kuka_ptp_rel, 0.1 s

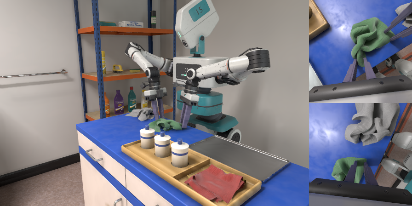R joints 118 18 -116 112 -67 54 -14, 365 6 20, -2 21 -98, -100 -9 0, 26. L joints 117 51 -115 140 -92 70 64, 336 160 21, 19 -8 -98, -41 -91 0, 25. Torso joints 219. Base. Camera 1114 934 404, -59 -77 -24, -79 61 -1

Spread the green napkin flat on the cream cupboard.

R: PTP_REL {A1 -0.23, A2 -0.16, A3 -0.13, A4 -0.12, A5 -0.22, A6 -0.18, A7 0.07}
